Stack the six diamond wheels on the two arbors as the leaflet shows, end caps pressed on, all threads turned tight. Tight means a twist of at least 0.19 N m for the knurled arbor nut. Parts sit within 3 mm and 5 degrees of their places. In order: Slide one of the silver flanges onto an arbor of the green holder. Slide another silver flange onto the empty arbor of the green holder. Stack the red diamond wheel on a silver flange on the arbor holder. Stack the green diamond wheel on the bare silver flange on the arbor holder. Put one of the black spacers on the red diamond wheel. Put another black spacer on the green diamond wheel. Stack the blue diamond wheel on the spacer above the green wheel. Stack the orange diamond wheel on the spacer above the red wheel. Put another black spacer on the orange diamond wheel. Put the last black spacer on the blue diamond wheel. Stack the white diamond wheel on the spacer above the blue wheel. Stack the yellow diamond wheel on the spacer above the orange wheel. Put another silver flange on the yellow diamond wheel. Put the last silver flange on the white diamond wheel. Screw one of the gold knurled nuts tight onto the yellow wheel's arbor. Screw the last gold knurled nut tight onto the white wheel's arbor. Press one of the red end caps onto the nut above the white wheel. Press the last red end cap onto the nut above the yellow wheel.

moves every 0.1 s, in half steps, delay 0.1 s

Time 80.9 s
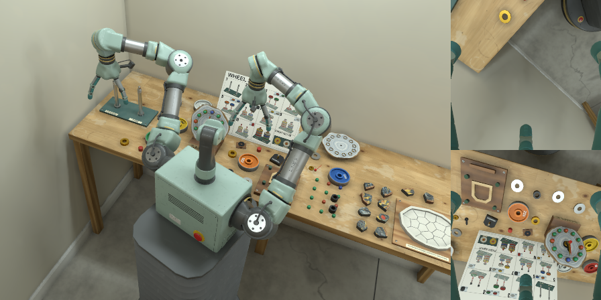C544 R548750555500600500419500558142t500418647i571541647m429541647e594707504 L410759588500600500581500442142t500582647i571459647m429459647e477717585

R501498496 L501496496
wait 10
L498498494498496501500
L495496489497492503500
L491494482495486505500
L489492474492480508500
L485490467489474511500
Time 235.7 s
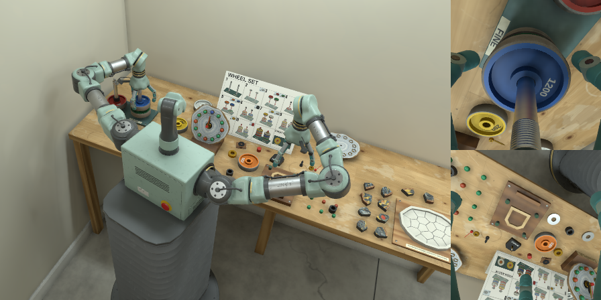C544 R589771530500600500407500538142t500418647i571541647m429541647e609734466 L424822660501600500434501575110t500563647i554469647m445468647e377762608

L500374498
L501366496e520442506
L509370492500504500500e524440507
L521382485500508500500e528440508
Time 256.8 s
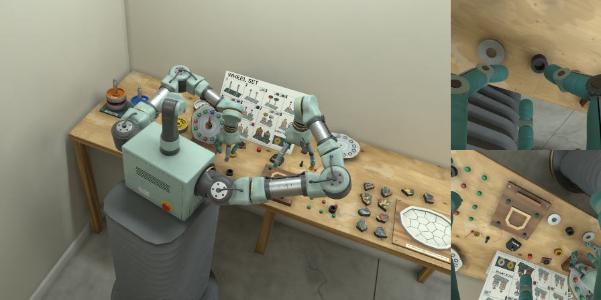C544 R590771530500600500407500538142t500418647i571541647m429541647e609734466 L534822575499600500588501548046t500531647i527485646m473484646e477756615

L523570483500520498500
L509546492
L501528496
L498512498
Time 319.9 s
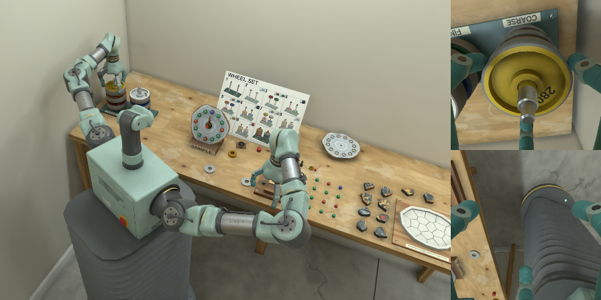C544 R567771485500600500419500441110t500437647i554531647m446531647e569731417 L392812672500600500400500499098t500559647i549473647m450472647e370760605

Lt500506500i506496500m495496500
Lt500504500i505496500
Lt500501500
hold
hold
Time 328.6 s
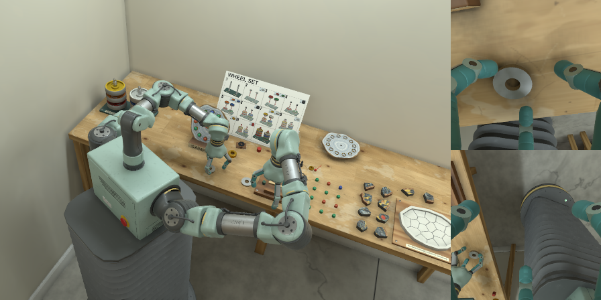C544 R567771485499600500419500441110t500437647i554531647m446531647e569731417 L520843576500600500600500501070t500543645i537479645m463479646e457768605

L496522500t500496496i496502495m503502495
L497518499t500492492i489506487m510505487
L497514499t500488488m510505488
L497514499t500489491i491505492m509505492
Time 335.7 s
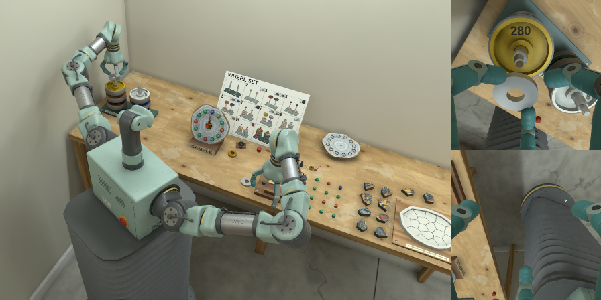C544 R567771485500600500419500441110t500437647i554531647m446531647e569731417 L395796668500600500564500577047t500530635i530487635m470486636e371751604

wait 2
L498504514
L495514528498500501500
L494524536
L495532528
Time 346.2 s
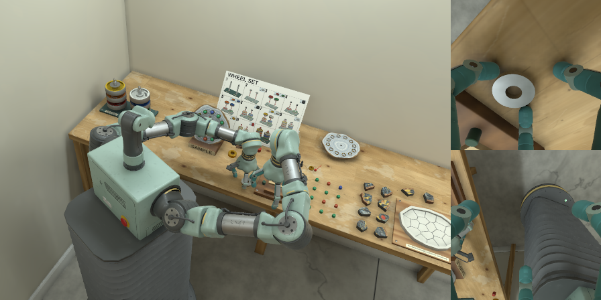C544 R567771485499600500419500441110t500437647i554531647m446531647e569731417 L554846563500600500413500550060t500539642i533481641m468481640e485785579

L496512500i502498502m498498503
L496510500m498497504
Lt500498499
L497504499t500501502i497500499m503500499
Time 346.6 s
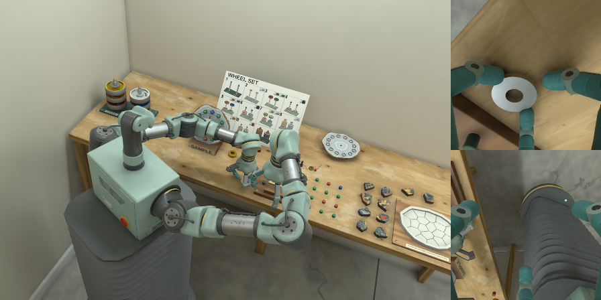C544 R567771485499600500419500441110t500437647i554531647m446531647e569731417 L554848563500600500413500550049t500528633i531484636m469483636e485786579

L497502499t500505504i494502497m506503497
Lt500503503i491504496m509504496
Lt500501501i490504496m510504496
Lm509503497
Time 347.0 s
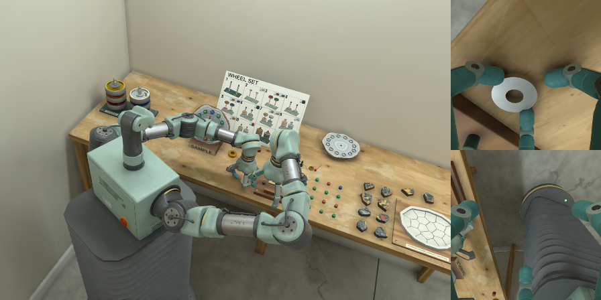C544 R567771485499600500419500441110t500437647i554531647m446531647e569731417 L554848563500600500413500550049t500530635i530484635m470485635e485786579

Li491503497
hold
hold
hold
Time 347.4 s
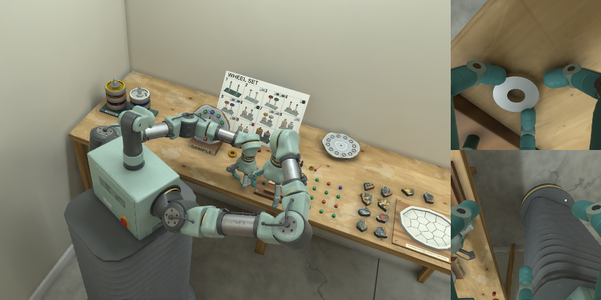C544 R567771485499600500419500441110t500437647i554531647m446531647e569731417 L554848563500600500413499550048t500529635i530486635m470486635e485786579

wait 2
L497498499
L497486499
L496470500
L491448504499498498500
L481430513499496498500
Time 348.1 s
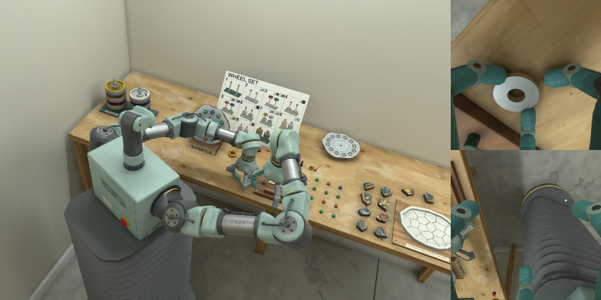C544 R567771485499600500419500441110t500437647i554531647m446531647e569731417 L554847563499600500413499550048t500530636i530486635m470486635e485785579

L462416528500492500500
L441410544500488500500e456456559
L421412559500486500500e436462572
L408418569500486500500e425462577
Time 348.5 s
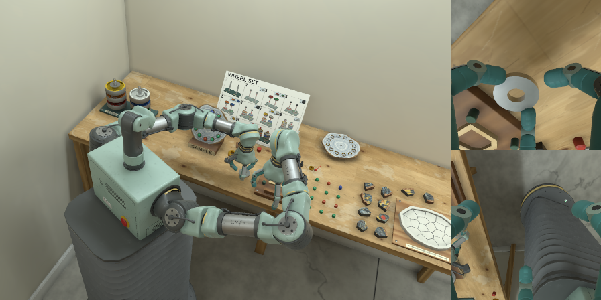C544 R567771485499600500419500441110t500437647i554531647m446531647e569731417 L549835566500600500411500546048t500530636i530486635m470486635e481778586

L400426575500484500500
L398432576498484501500
L396436577498484501500
L395438579499484503500
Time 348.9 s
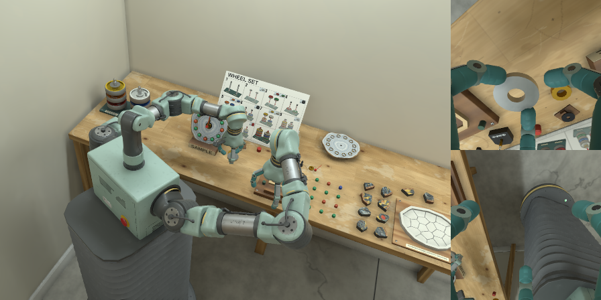C544 R567771485499600500419500441110t500437647i554531647m446531647e569731417 L535823578501600500408500539048t500530636i530486635m470486635e467772599

L395438579501484502500
L395438579501484502500
L394438577500484500500
L395438579500484500500
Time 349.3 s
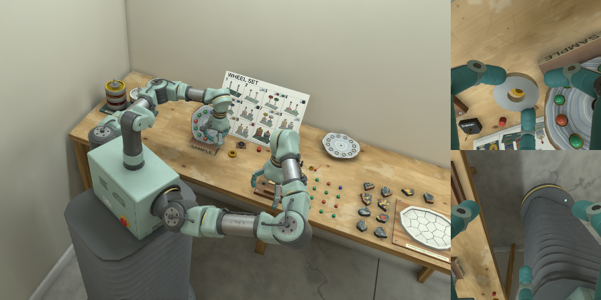C544 R567771485499600500419500441110t500437647i554531647m446531647e569731417 L518813591500600500405500530048t500530636i530486635m470486635e451766608

L394440577500484500500
L395442579500484500500
L393446580500484500500
L391450581500484500500
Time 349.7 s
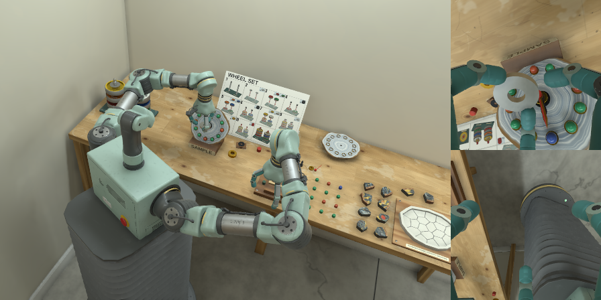C544 R567771485499600500419500441110t500437647i554531647m446531647e569731417 L501804604500600500402500521048t500530636i530486635m470486635e433760614

L390456582501484502500
L390462582501484502500
L389468584500484500500
L387474585500484500500
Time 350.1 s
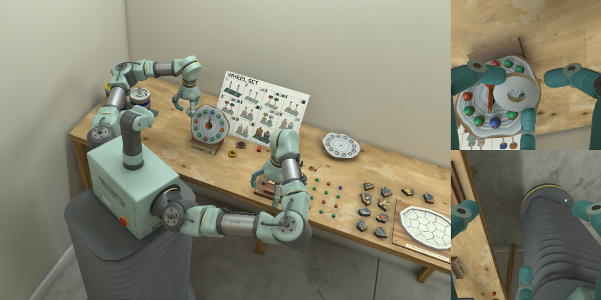C544 R567771485499600500419500441110t500437647i554531647m446531647e569731417 L484796617500600500401500512048t500530636i530486635m470486635e415755615

L387480585500484500500
L387486585501484502500
L387490585501484502500
L387494585501484502500
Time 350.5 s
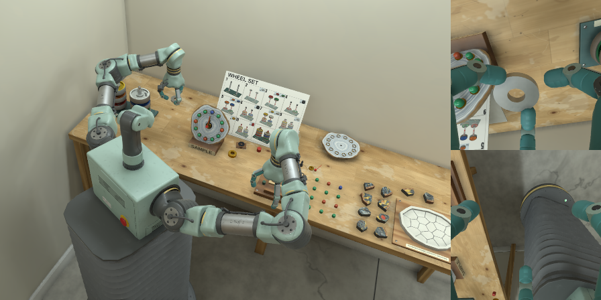C544 R567771485499600500419500441110t500437647i554531647m446531647e569731417 L466793631500600500400500503048t500530636i530486635m470486635e400753614

L387496585500484500500
L387498585500484500500
L387500585500484500500
L388500582501484502500
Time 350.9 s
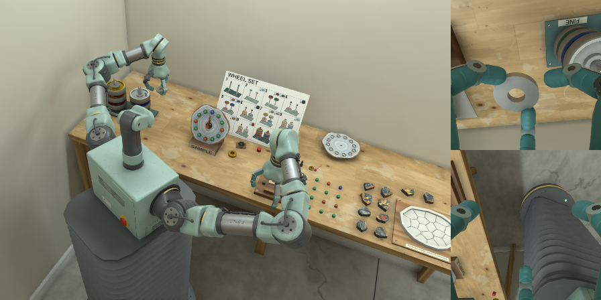C544 R567771485499600500419500441110t500437647i554531647m446531647e569731417 L448793646500600499400500494048t500530636i530486635m470486635e389753612

L394502577503484501500
L405504568503486501500
L428508554502490499500
L449510538500492500500
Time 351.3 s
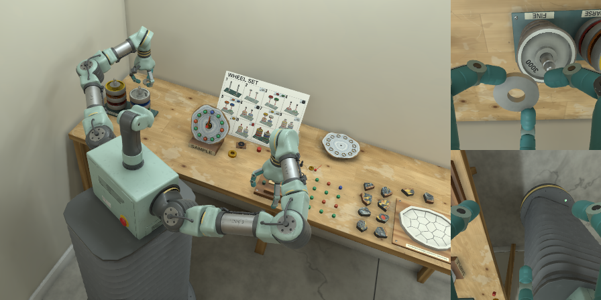C544 R567771485500600500419500441110t500437647i554531647m446531647e569731417 L430793659500600500401500485048t500530636i530486635m470486635e383753610

L469508520
L484506509
hold
L497500499
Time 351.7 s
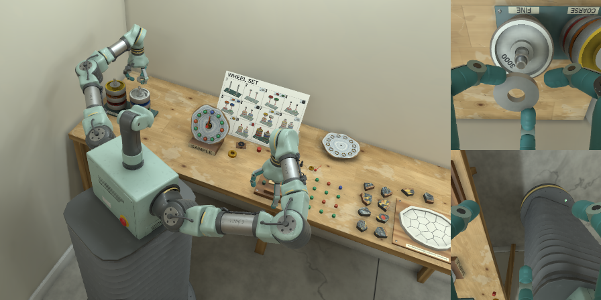C544 R567771485500600500419500441110t500437647i554531647m446531647e569731417 L424795664500600499402500482048t500530636i530486635m470486635e383754610

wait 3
L500496496
L502496495
L504496494
L502496495
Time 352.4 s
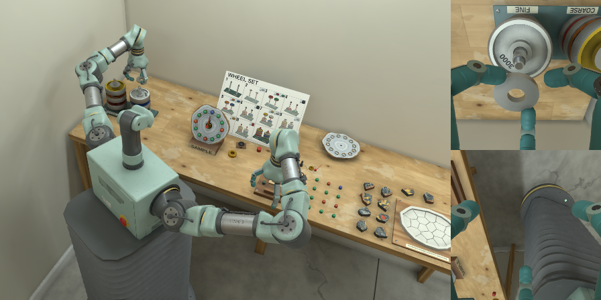C544 R567771485500600500419500441110t500437647i554531647m446531647e569731417 L423796665500600499402500482048t500530636i530486635m470486635e382754610

hold
hold
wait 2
L493506484
L485516472
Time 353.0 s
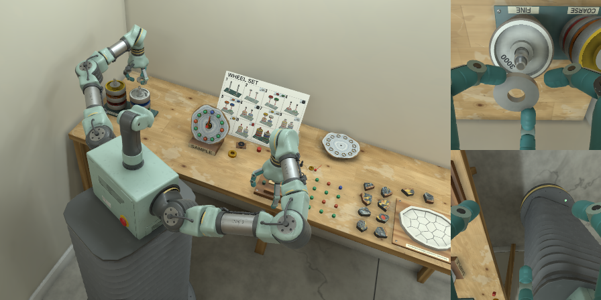C544 R567771485500600500419500441110t500437647i554531647m446531647e569731417 L424796664500600499402500482048t500530636i530486635m470486635e382754610

L482526469
L484532474
L490534483
L496534491
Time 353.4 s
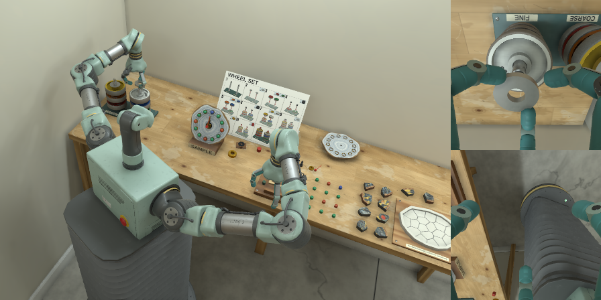C544 R567771485500600500419500441110t500437647i554531647m446531647e569731417 L421800660500600500402500482048t500530636i530486635m470486635e377757608

L500528496
L501522497
hold
L498504496
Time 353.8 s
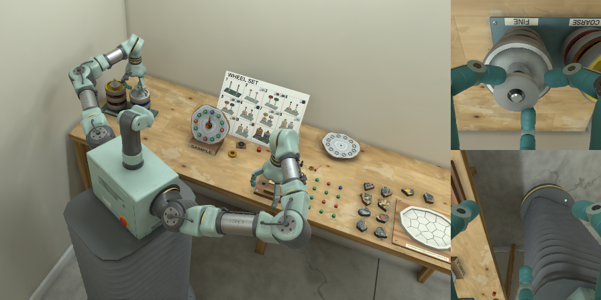C544 R567771485499600500419500441110t500437647i554531647m446531647e569731417 L421805660500600499402500482048t500530636i530486635m470486635e376760607

L498500496
hold
hold
hold
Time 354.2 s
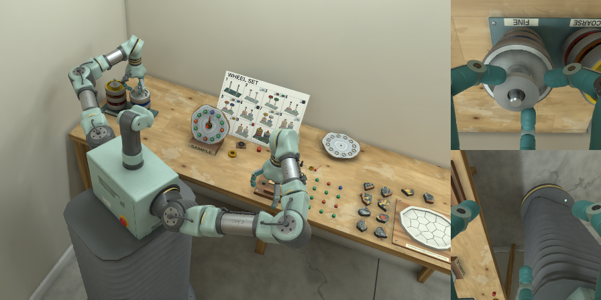C544 R567771485500600500419500441110t500437647i554531647m446531647e569731417 L421806660500600499402500482048t500530636i530486635m470486635e375760607

L499510498
L499522498
L498528496
L499524498t500499499
Lt500500499i494500499m506500499
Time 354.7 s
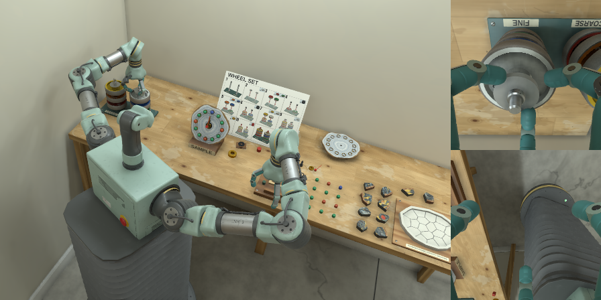C544 R567771485500600500419500441110t500437647i554531647m446531647e569731417 L421809660500600499402500482048t500530636i530486635m470486635e375761607

L501504497t500503500i498498501m502498501
Lt500506501i501496502m499496502
Li501496502m499496502
Li501496502m499496502
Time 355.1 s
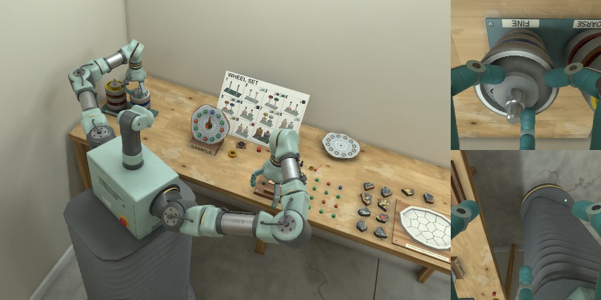C544 R567771485500600500419500441110t500437647i554531647m446531647e569731417 L421811660500600499402500482051t500532636i531485636m469485636e375762607

Li500497501
L499496498i500498501m500498501
L499494498i499500500
L498490496t500501501i500501500m501501500
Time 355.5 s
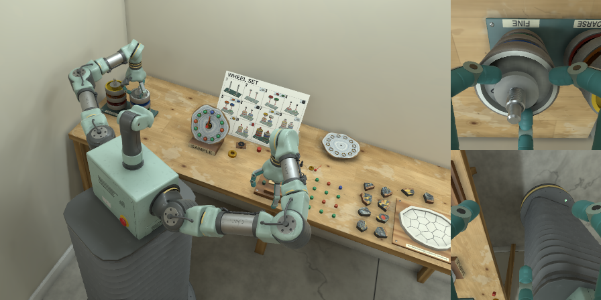C544 R567771485500600500419500441110t500437647i554531647m446531647e569731417 L421811660500600499402500482057t500535636i532481638m468481638e375762607

L498488496
L498484496
L499480498m500501499
L501476497
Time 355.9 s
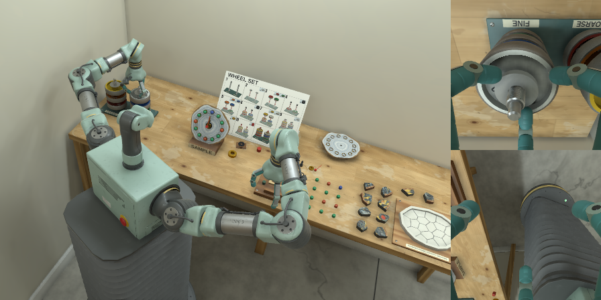C544 R567771485500600500419500441110t500437647i554531647m446531647e569731417 L421810659500600499402500482056t500536637i532482638m469482638e375762607

L501476497
hold
hold
L499494498
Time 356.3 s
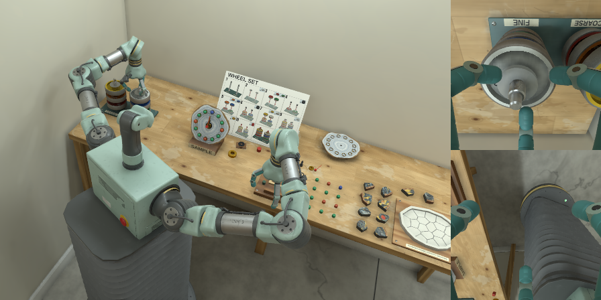C544 R567771485500600500419500441110t500437647i554531647m446531647e569731417 L421807660500600499402500482056t500536637i532482638m469482637e375760607

hold
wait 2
L498484496
L498476496
L498476496
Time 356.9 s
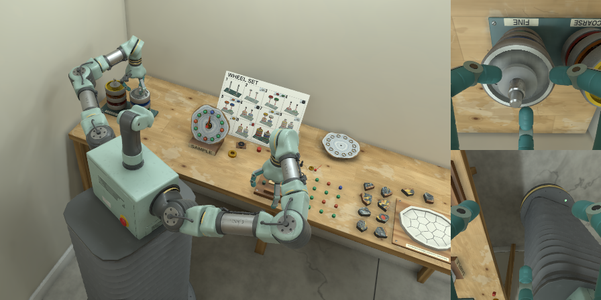C544 R567771485500600500419500441110t500437647i554531647m446531647e569731417 L421806660500600499402500482056t500536637i532482638m469482637e375760607

hold
hold
hold
L501496497
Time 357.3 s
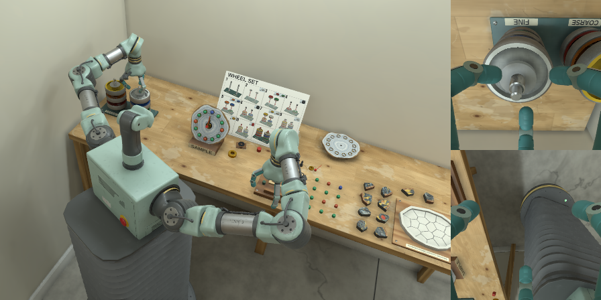C544 R567771485500600500419500441110t500437647i554531647m446531647e569731417 L421804660500600499402500482056t500536637i532482638m469482637e376759607

hold
Lt500502502i501499501m498499502
Lt500513507i510494506m490494507
Lt500529511i524486511m475485511
Lt500539507i532481508m468481508
Lt500529503i529483503m471483503
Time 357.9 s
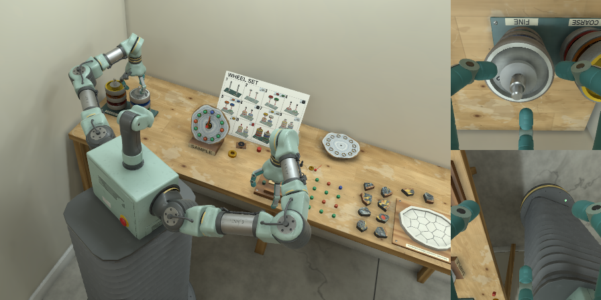C544 R567771485500600500419500441110t500437647i554531647m446531647e569731417 L421804660500600499402500482094t500556647i547473647m453473647e376759607

Li518490498
Lt500508498m492495498
Lt500505499
Li501499500
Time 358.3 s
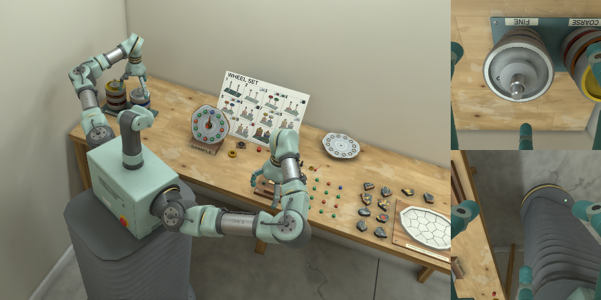C544 R567771485500600500419500441110t500437647i554531647m446531647e569731417 L421804660500600499402500482142t500578647i570460647m430460647e376759607

hold
hold
L501476497
L505458496500504500500t500495500i496502500m504503500
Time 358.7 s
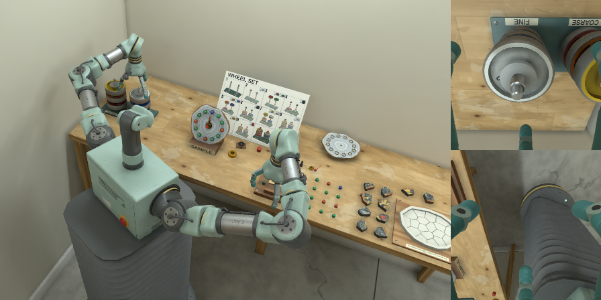C544 R567771485500600500419500441110t500437647i554531647m446531647e569731417 L421804659500600499402500482142t500582647i571459647m429459646e376759607

L517450490500514500500t500488500i490506500m511506500
L533454481500528500500t500488500i490506500m511506500
L555466471500544500500t500490500i491506500m510506500
L573476463500558500500t500493500i491506500m510506500
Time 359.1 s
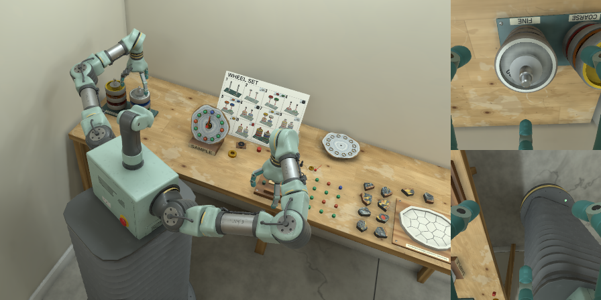C544 R567771485500600500419500441110t500437647i554531647m446531647e569731417 L424797658500600499400500491125t500571647i561465647m440465647e378756608

L586482458500570500500t500495500i491505500m510506500
L594484454500576500500t500495500i491505500m510506500
L596484451499578498500t500494500i491505500m510506500
L596486451499580498500t500493500i490505500m510506500
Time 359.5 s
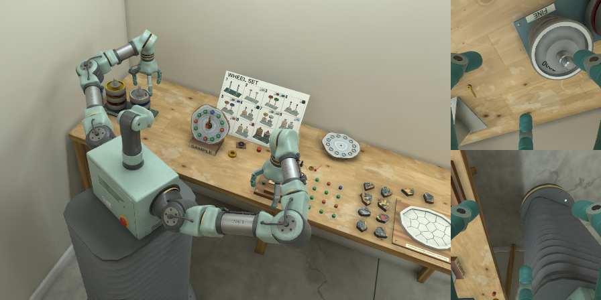C544 R567771485500600500419500441110t500437647i554531647m446531647e569731417 L438794652500600499404500529103t500563647i551471647m451472647e383753610

L596486451499580498500t500492500i490505500m510506500
L596486451499580498500t500491500i490506500m510506500
L596484451499578498500t500491500i490506500m510506500
L596484451497578499500t500491500i490506500m505503500
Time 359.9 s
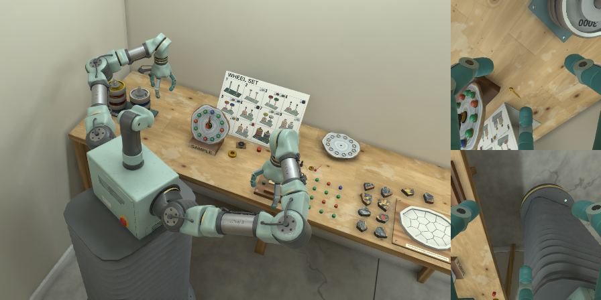C544 R567771485500600500419500441110t500437647i554531647m446531647e569731417 L454792644500600499427501568079t500553647i540477647m463478647e392751612

L597484453498578501500t500492500i495503500m505503500
L597486453500578500500t500488500i495503500m504502500
L596486451500580500500t500488500
L595486452500580500500t500497499i493504498m505503499
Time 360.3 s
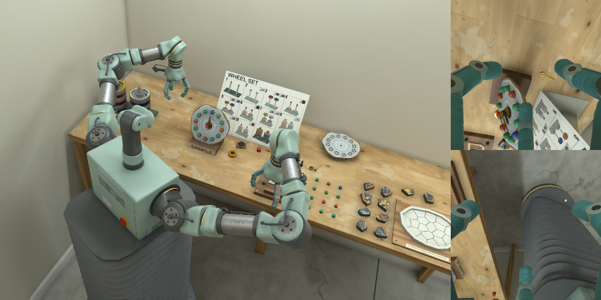C544 R567771485500600500419500441110t500437647i554531647m446531647e569731417 L470790637499600498463501593061t500541647i532481647m469482647e405747613

L595484452498580501500t500497500i499501500m501500500
L595484452498578501500t500498500
L597484453497578499500
L597486453499578498500
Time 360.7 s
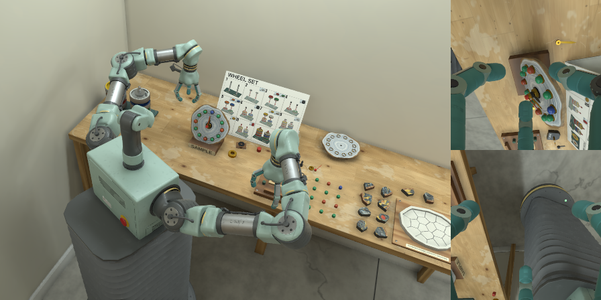C544 R567771485500600500419500441110t500437647i554531647m446531647e569731417 L486788629497600498508502600054t500536647i530483647m471483647e418743613

L595486453499580498500m499500500
L595486452500580500500
L595484452500580500500
L595484452500578500500
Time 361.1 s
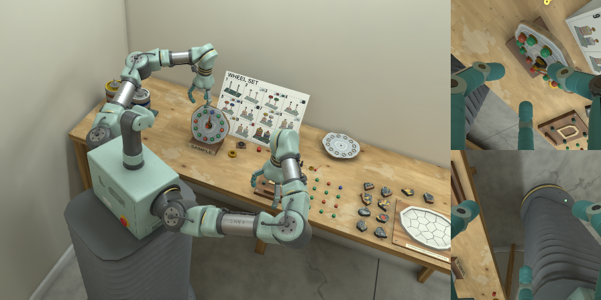C544 R567771485499600500419500441110t500437647i554531647m446531647e569731417 L502786622497600499550503586054t500535647i530483647m470483647e433739610

L595486452500578500500
L595486452500578500500
L595486452500580500500
L593488452500580500500
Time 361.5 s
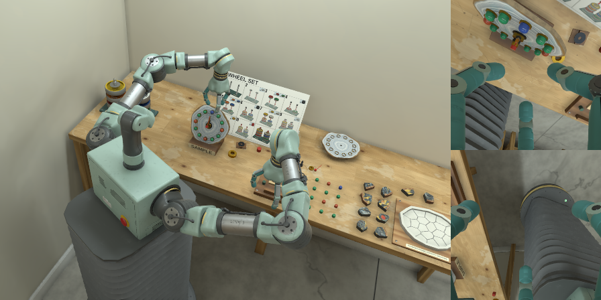C544 R567771485499600500419500441110t500437647i554531647m446531647e569731417 L518784614496600500582503557054t500535647i530483647m470483647e449736603

L589500454500580500500
L586516458500580500500
L577550462500580500500
L566584466502578499500
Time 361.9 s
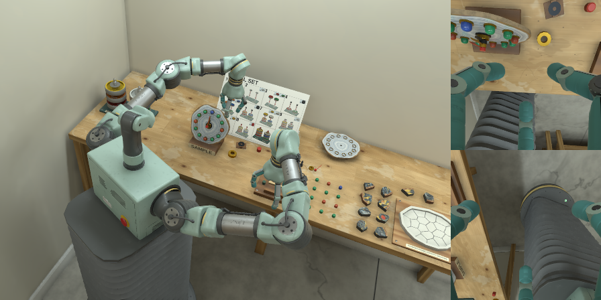C544 R567771485499600500419500441110t500437647i554531647m446531647e569731417 L533785607496600502599504515054t500535647i530483647m470483647e465735593

L546620475502570499500
L528644483499560498500
L513658490499550498500
L502662495499542498500
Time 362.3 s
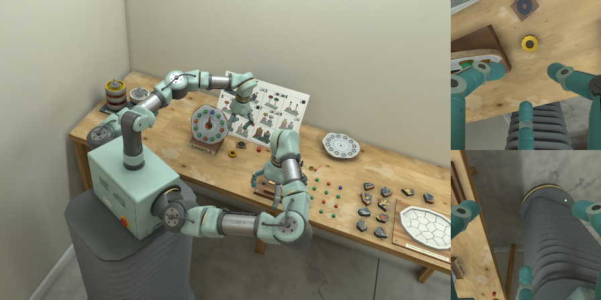C544 R567771485499600500419500441110t500437647i554531647m446531647e569731417 L542804603496600504597504476054t500535647i530483647m470483647e473744591

L498654496502536499500
L497638497502532499500
L495608498500526500500
L495580498499518498500
